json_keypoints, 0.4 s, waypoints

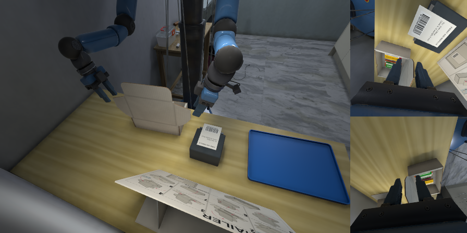R 606 -178 180, 2 36 -93, -100 8 1, 36. L 587 209 180, 5 -36 -93, 99 17 -2, 36. Base. Camera 1019 301 635, -61 -27 -75, -32 94 -7
{"right": {"points": [603.7, -220.8, 291.8, 633.9, -180.0, 179.5, 577.7, -175.5, 180.2]}, "left": {"points": [581.1, 252.0, 292.1, 614.3, 213.7, 179.7, 558.8, 204.3, 180.6]}, "base": [0.0, 0.0, 0.000]}

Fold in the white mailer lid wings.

{"right": {"points": [629.1, -222.0, 296.9, 652.7, -175.6, 185.1, 596.4, -178.2, 186.4]}, "left": {"points": [607.1, 254.2, 298.0, 634.5, 210.8, 185.9, 578.3, 208.5, 187.2]}, "base": [0.1, 0.0, 0.000]}
